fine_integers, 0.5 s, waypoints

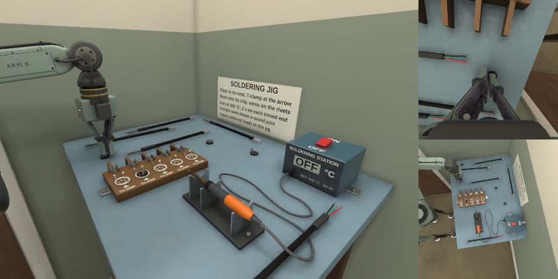R 483 267 25, 0 0 -100, -100 -6 0, 1. Base. Camera 325 -343 283, 62 68 -38, 74 -68 0
48335,26703,2506,22897,-21474,-25,127,0,0,0

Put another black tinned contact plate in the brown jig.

48391,26585,3529,22514,-21868,-31,0,8,20,-3
